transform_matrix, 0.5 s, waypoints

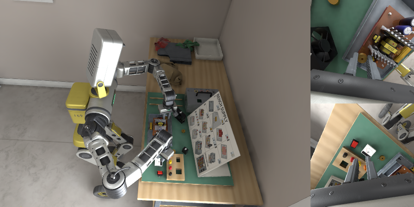R 382 -254 964, 0 0 -100, -76 66 0, 19. L 420 77 881, 0 0 -100, -95 -31 0, 22. Base. Camera 310 -742 1988, 2 64 -76, 100 3 5
right matrix: -0.655 -0.756 0.002 0.382 -0.756 0.655 0.001 -0.254 -0.003 -0.001 -1.000 0.964; gripper: 0.019
left matrix: 0.312 -0.950 -0.001 0.420 -0.950 -0.312 0.000 0.077 0.000 0.001 -1.000 0.881; gripper: 0.022
base: 0.000 0.000 0.000

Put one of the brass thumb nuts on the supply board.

left matrix: 0.312 -0.950 0.000 0.420 -0.950 -0.312 0.000 0.077 0.000 0.000 -1.000 0.874; gripper: 0.000
